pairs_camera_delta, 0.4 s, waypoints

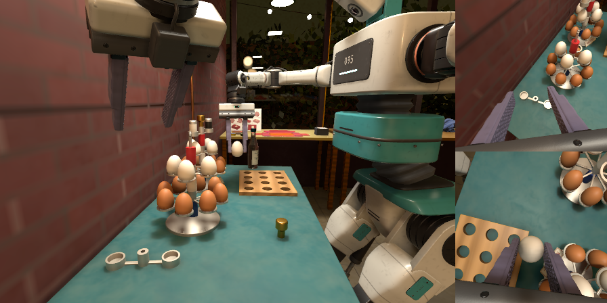R 35 -7 865, 2 100 -5, -100 2 -5, 43. L -123 -50 349, -37 57 73, 85 -12 52, 59. Base. Camera 339, -1 -98 -21

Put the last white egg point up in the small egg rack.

R: position x=-94 y=-4 z=-136 rotation rx=-0.2 ry=+13.4 rz=+3.1 grip=-3 | L: position x=+0 y=+0 z=+0 rotation rx=+0.1 ry=+0.0 rz=+0.0 | base forward=+0 left=+0 turn_left=+0.0
